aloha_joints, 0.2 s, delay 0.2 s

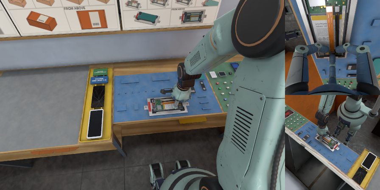R joints 2 23 124 -4 24 34, 377 -24 846, 0 -4 -100, 85 -53 2, 19, tips 0 -18 132, 15 9 132, -15 9 133. Torso joints 254. Base. Camera 42 203 1488, 53 -6 -85, -10 -99 0
[0.036, 0.402, 2.158, -0.077, 0.426, 0.598, 0.14, 0.000, -0.018, 0.132, 0.015, 0.009, 0.132, -0.015, 0.009, 0.133, 0.254, 0.000, 0.000, 0.000]

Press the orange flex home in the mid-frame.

[0.036, 0.378, 2.159, -0.074, 0.449, 0.593, 0.14, 0.000, -0.017, 0.132, 0.015, 0.009, 0.132, -0.016, 0.009, 0.133, 0.254, 0.000, 0.000, 0.000]
